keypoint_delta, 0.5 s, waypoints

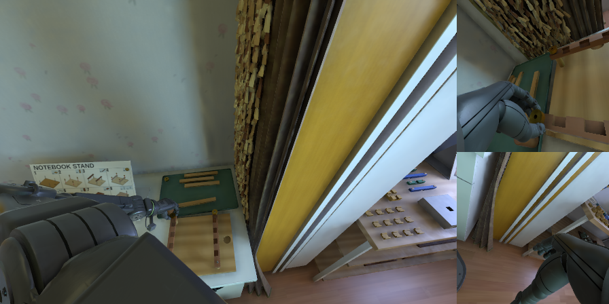R 312 862 -94, -3 100 -9, 31 10 94, 81, tips 13 -10 103, 18 89 104, 3 90 105, -11 90 102, -24 88 86. L -245 753 368, 4 100 -2, -68 2 -74, 16, tips 12 -24 105, 20 -54 106, 5 -53 104, -9 -36 47, -18 -35 43. Base. Head 35 45. Camera 1596, 0 70 71, 100 0 0

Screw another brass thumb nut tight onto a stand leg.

R500500500501500500501500500 L501501501504499514492499481t503482494i498512496m500505498r500500500l500500500 B500500500 E499500
